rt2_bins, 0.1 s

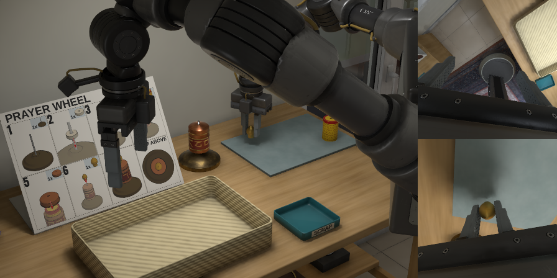R 513 -592 54, 0 0 -100, -96 27 1, 26. L 552 281 434, 0 0 -100, 0 -100 0, 110. Base. Camera 188 1190 982, 22 -86 -47, -97 -24 -1

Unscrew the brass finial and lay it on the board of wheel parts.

0 128 128 123 128 128 128 255 128 128 128 128 128 128 0 128 128 128
